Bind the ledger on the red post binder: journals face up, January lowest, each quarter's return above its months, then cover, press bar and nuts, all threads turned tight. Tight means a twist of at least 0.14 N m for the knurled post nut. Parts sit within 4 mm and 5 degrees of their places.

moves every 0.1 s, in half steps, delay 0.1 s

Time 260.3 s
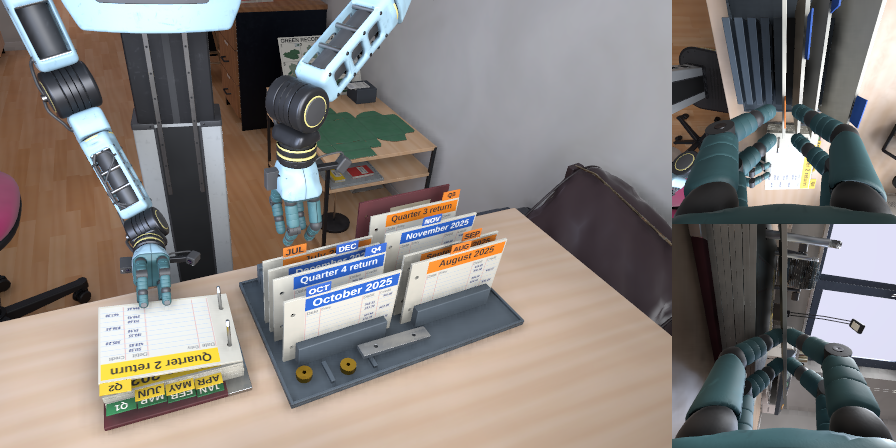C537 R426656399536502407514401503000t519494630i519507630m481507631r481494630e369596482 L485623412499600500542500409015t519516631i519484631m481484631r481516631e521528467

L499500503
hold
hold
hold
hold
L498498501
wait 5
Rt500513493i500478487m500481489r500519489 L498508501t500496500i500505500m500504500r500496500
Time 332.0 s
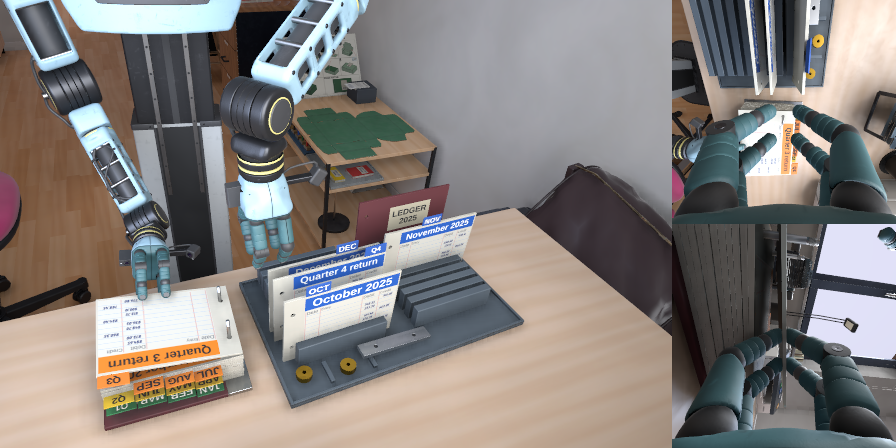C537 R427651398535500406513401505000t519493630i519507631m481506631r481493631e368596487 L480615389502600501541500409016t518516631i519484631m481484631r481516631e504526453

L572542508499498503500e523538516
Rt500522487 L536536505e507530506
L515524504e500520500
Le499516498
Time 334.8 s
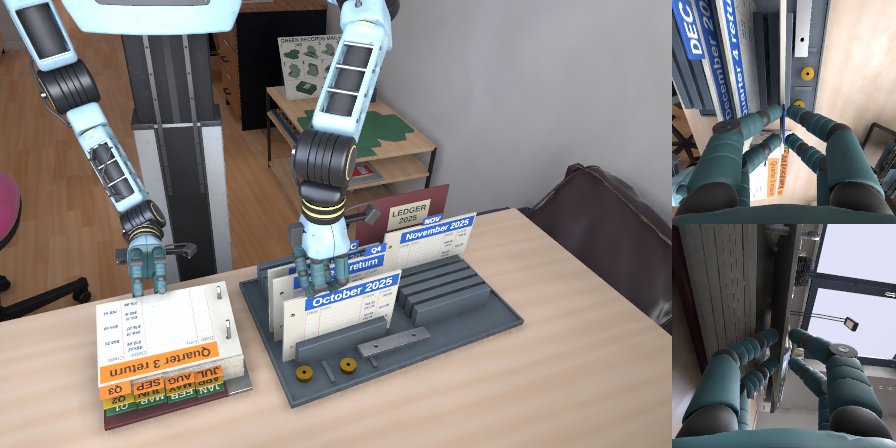C537 R424651399535500407513401505012t519486631i519514631m481514632r481485631e365597489 L496631389500600500543500410004t518511631i519490630m481489630r481510631e507538455

R446498512r500499500
R464500508r500501500
R482500504
hold
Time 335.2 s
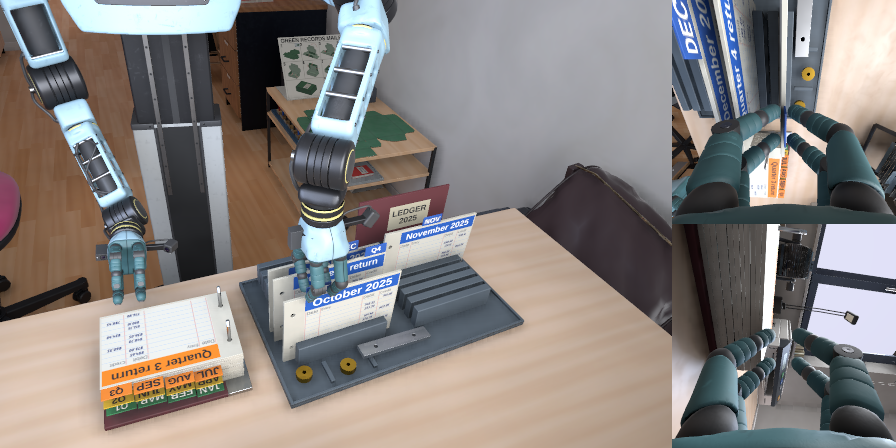C537 R415651401536500407513401505016t519484631i519516631m481516631r481482631e358597493 L496632389500600500543500410006t518512631i519489631m481488631r481511631e507539455

Rr500501501 L499500503
hold
Rr500501500
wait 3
R498500501
hold
hold
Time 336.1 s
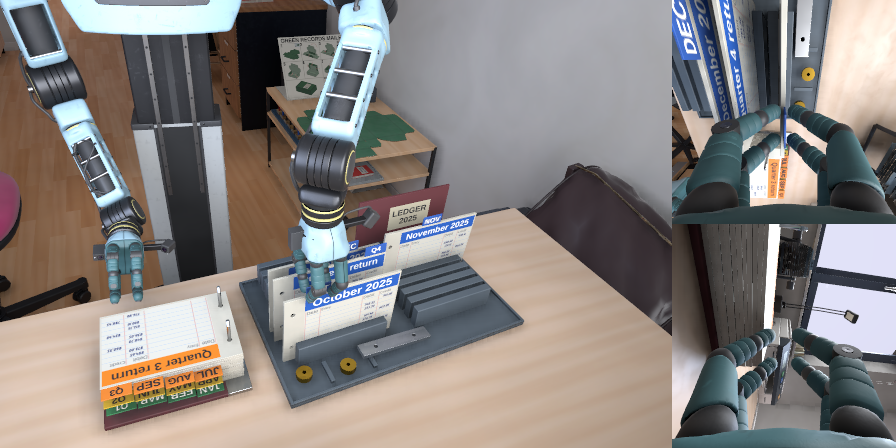C537 R414651401535500407513401505016t519484631i519516631m481516631r481484631e357597493 L496632389500600500543500410006t518512631i519489631m481488631r481511631e507539455

R498478501t500495500i500505500m500505499r500495500 Lt500495500i500504500m500505500r500495500
R498458501
R500440500499496498500m500504500 Lt500495500i500504500m500505500r500494500
R503434501500492496500m500502500 Lt500496500i500504500m500505500r500496500
R506440499498486492500 Lt500495497i500507497m500508496r500492496
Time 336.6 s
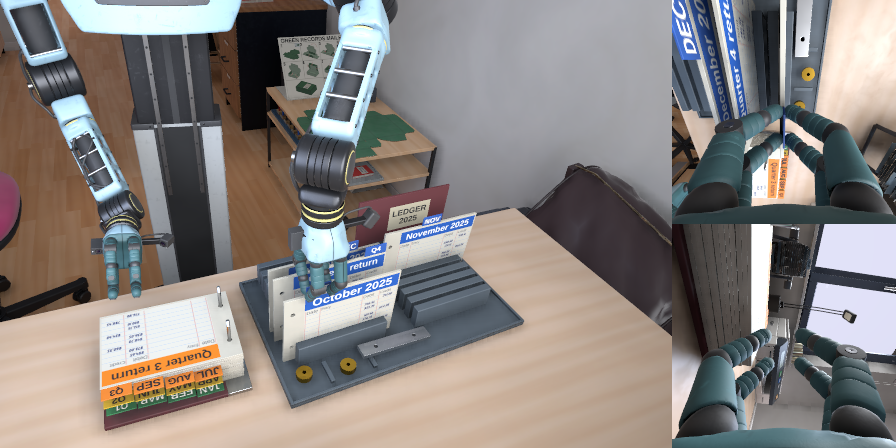C537 R414646401536500407513401505025t519479631i519520631m481520631r481480631e356596497 L496632389500600500543500410000t518508631i519491631m481492632r481508632e507539455

R512452497498480490500 L498498501t500485492i500522488m500523487r500478487
R515458495496474486500 L498494501t500477485i500533476m500534475r500466475
R519458493497468484500 L498486501t500476484i500535473m500536472r500464472
R524454495498462481500 L498458501
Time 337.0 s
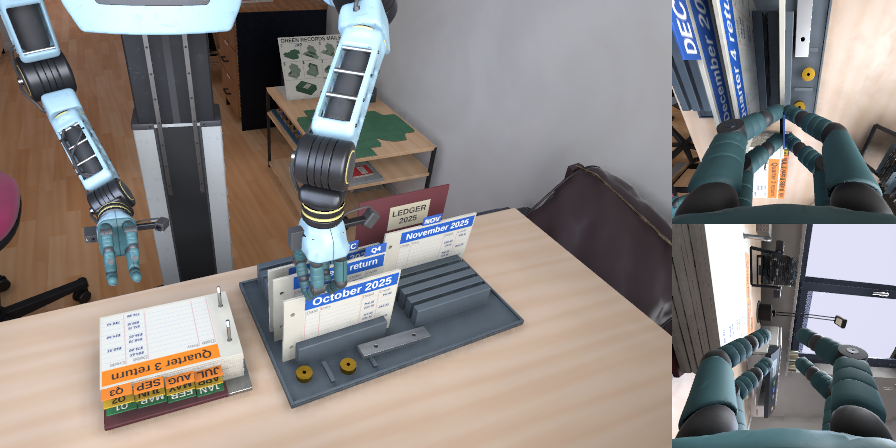C537 R416637401545498411508400506026t519479631i519521631m481521631r481479631e349596498 L496632389500600500543500410000t518506630i519493630m481494631r481506631e507539455

R529448495496456478500 L499426503
R532440494497450475500 L499380503
R536434492496446473500 L499344503
R540428490497440470500 L499318503e525402524
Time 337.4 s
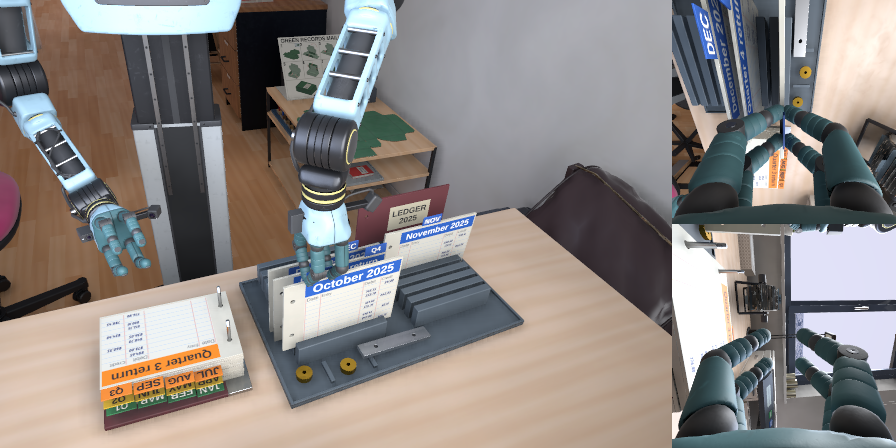C537 R421629400563490423494401508026t519479631i519521631m481521631r481479631e338596488 L496622389500600499543499410000t518505630i519494630m481494631r481505631e510532456

R543422488495434467500 L499308503
R543420488495430467500 L498322505501502502500
R545418488495428467500 L495346509502508504500
R545420488496430469500 L492388520499522512500
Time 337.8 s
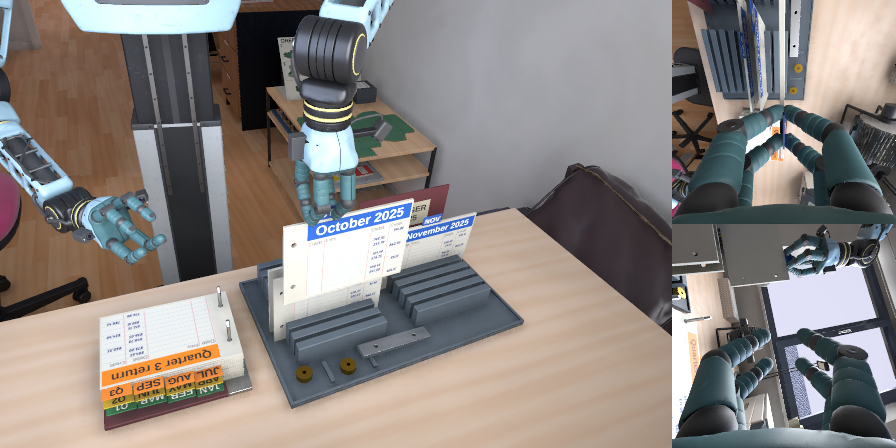C537 R429616399582475449474404504026t519479631i519521631m481521631r481479631e331592467 L496593389500600499543499410000t518505630i519494630m481494631r481505631e514517461

R545422488496432469500 L486428531493542523500
R544426490495438471500 L479462550485566534500
R540432492496442473500 L474480561474584543500
R537440494496450478500 L469484570465594548500
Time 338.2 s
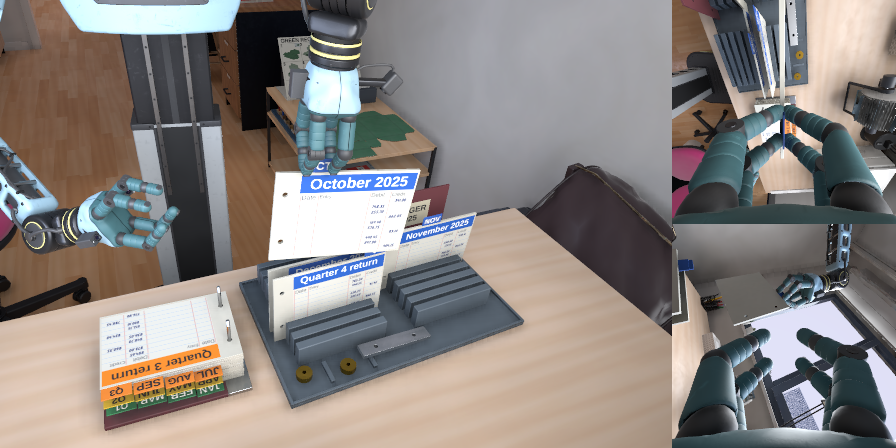C537 R436604397589459482457410493026t519479631i519521631m481521631r481479631e337586448 L494579393489599497524499403000t518505630i519494630m481494631r481505631e520513468

R533446495497456479500 L467478575455598550500
R529454495498462481500 L465464576446598550500
R522458496497468484500 L465448576438596547500e547538599
R517468499498474487500 L464436574428590545500
